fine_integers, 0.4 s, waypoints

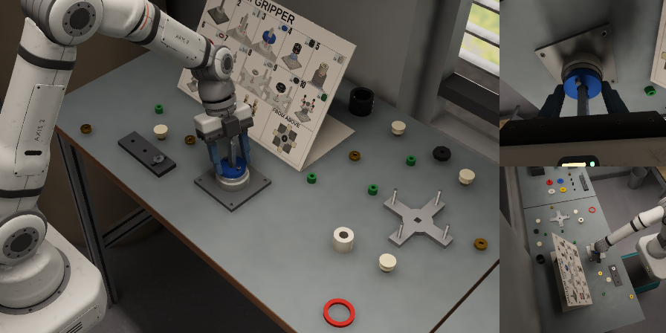R 512 -103 63, -10 -33 -94, 96 -27 -1, 57. Base. Camera -183 -833 1068, 50 49 -71, 70 -72 0
51198,-10318,6348,23212,17532,-4149,5696,0,0,0

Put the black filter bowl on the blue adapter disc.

51199,-10311,6198,23122,17708,-4141,6996,1,0,0
